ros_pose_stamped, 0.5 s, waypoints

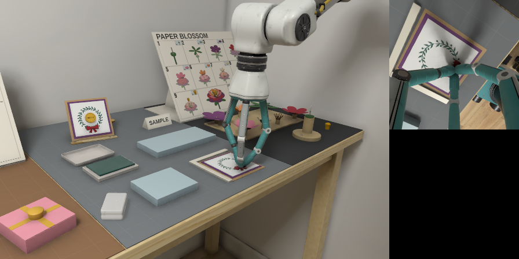R 414 -138 23, 0 0 -100, -100 5 0, 1, tips 0 -5 200, 7 4 200, -7 4 200. Base. Camera 44 435 329, 63 -70 -33, -73 -68 4
pose: {position: {x: 0.4139, y: -0.1379, z: 0.0228}, orientation: {x: -0.689, y: 0.724, z: 0.000, w: 0.002}}
gripper: {position: 0.0008}
thumb: {thumb_x: 0.0000, thumb_y: -0.0048, thumb_z: 0.2000}
index: {index_x: 0.0067, index_y: 0.0040, index_z: 0.1998}
middle: {middle_x: -0.0066, middle_y: 0.0042, middle_z: 0.1998}
base: {forward: 0.0000, left: 0.0000, turn_left: 0.000}

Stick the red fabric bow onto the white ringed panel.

pose: {position: {x: 0.4140, y: -0.1383, z: 0.0238}, orientation: {x: -0.689, y: 0.724, z: 0.000, w: 0.002}}
gripper: {position: 0.0000}
thumb: {thumb_x: 0.0000, thumb_y: -0.0032, thumb_z: 0.1978}
index: {index_x: 0.0026, index_y: 0.0015, index_z: 0.1971}
middle: {middle_x: -0.0028, middle_y: 0.0016, middle_z: 0.1970}
